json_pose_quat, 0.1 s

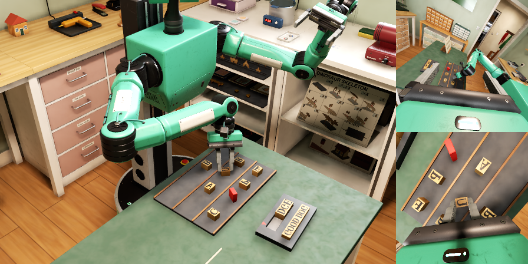R 503 -249 35, 27 -27 -93, -69 -72 1, 29. L 582 94 425, -3 -98 -22, -97 -3 25, 110. Base. Camera 1127 -1151 959, -52 63 -58, 77 64 0
{"right": {"position": [0.503, -0.249, 0.035], "rotation": [0.076, 0.911, -0.365, 0.178], "gripper": 0.029}, "left": {"position": [0.582, 0.094, 0.425], "rotation": [0.500, 0.611, -0.485, 0.376], "gripper": 0.110}, "base": [0.000, 0.000, 0.000]}

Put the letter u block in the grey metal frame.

{"right": {"position": [0.503, -0.249, 0.037], "rotation": [0.075, 0.911, -0.365, 0.179], "gripper": 0.019}, "left": {"position": [0.582, 0.093, 0.425]}}
